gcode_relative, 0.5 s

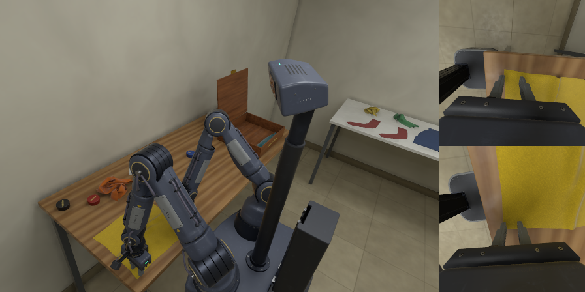R 334 -22 23, 2 0 -100, 100 -5 2, 23. L 349 241 24, 2 0 -100, 100 -5 2, 32. Base. Camera -144 619 1006, 40 -73 -55, -84 -54 11

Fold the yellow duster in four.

T1 G91 G1 X20.4 Y0.1 Z3.6 A-0.1 B0.6 C0.0 S41.6
T2 G91 G1 X20.4 Y-2.5 Z4.0 A0.0 B0.6 C0.0 S41.3
